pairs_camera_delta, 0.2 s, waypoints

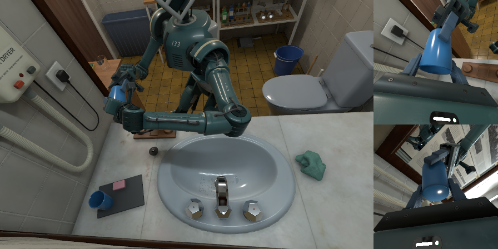R -271 -118 679, 4 66 -75, 83 -44 -35, 59. L -266 -77 664, -55 -30 78, 73 29 63, 67. Base. Camera 787, -15 -56 -81

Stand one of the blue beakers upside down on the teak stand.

R: position x=+0 y=+0 z=+0 grip=-2 | L: position x=+0 y=+0 z=+0 rotation rx=+0.1 ry=-0.1 rz=-0.1 grip=-2 | base forward=+0 left=+0 turn_left=+0.0
